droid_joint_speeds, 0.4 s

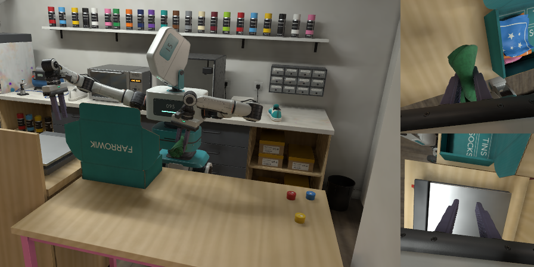R joints 136 68 -111 72 -72 115 -84, 416 -488 282, 0 14 -99, 100 2 0, 40. L joints 106 48 -84 120 -69 90 71, 361 135 177, -1 -17 -99, -6 -98 17, 24. Torso joints 328. Base. Camera 1747 619 747, -91 -25 -32, -28 96 4

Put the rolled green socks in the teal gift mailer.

[0.00, 0.00, 0.00, -0.01, 0.00, 0.00, -0.01, 0.69, 0.00, -0.08, 0.00, -0.02, -0.01, -0.02, 0.05, 0.82, 0.000, 0.000, 0.000, 0.000]
